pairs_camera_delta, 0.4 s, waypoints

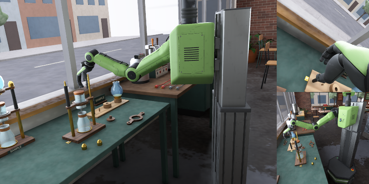R -347 -37 1510, 10 95 28, -79 -10 61, 37, tips 15 21 124, 24 73 125, 6 73 125, -10 40 66. Base. Camera 595, -7 -96 -28

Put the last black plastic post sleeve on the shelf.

position x=+26 y=+51 z=+89 rotation rx=+0.4 ry=+9.0 rz=+4.0 grip=-1 thumb thumb_x=+0 thumb_y=+0 thumb_z=+0 index index_x=+0 index_y=+0 index_z=+0 middle middle_x=+0 middle_y=-1 middle_z=+0 ring ring_x=+0 ring_y=+0 ring_z=+0 | base forward=+0 left=+0 turn_left=+0.0
